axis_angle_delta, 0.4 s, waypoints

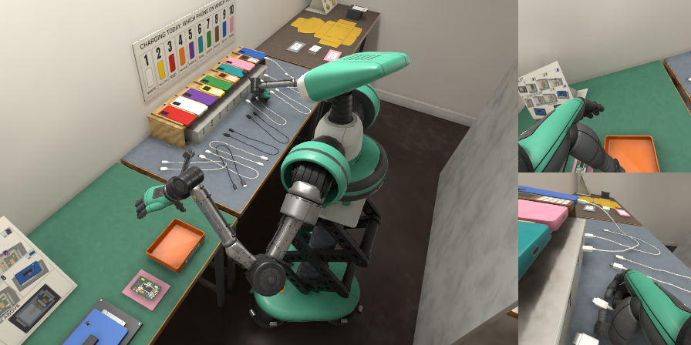R 590 -540 -4, 40 -16 -90, -39 -92 -1, 9, tips 17 30 106, 18 64 107, 7 43 74, -10 41 65, -21 39 60. L 435 428 203, 7 -16 -98, -91 -42 0, 96, tips 15 12 123, 21 -106 124, 4 -106 125, -13 -107 122, -28 -104 102. Base. Camera -58 876 1014, 27 -64 -72, -89 -45 6

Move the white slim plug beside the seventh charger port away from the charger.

right position: 0.0 0.1 0.0; rotation: 0.01 0.01 -1.00 4.8; gripper: 0.1; thumb: 0.0 0.4 0.1; index: 0.1 -0.8 0.1; middle: 0.0 0.0 0.0; ring: 0.0 0.0 0.0; little: 0.0 0.0 0.0
left position: 0.0 0.0 0.0
